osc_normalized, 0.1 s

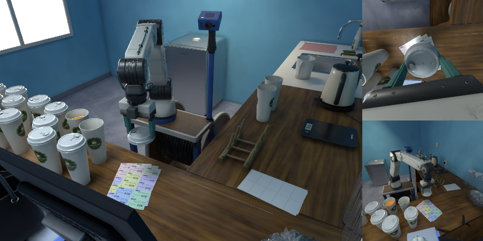R 812 289 183, 0 0 -100, -17 99 0, 79. Camera 1416 825 689, -74 -45 -50, -51 86 -2

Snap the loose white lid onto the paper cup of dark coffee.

[0.012, -0.123, 0.088, 0.000, 0.000, 0.000, -0.38]
